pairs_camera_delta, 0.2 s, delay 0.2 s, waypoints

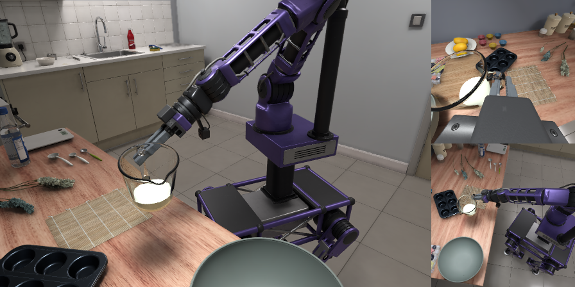R -177 33 657, -70 71 -10, -44 -32 84, 11. Camera 542, -3 -90 -43

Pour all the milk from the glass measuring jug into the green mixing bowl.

position x=+76 y=+20 z=-63 rotation rx=+4.9 ry=-7.4 rz=+0.4 grip=-11
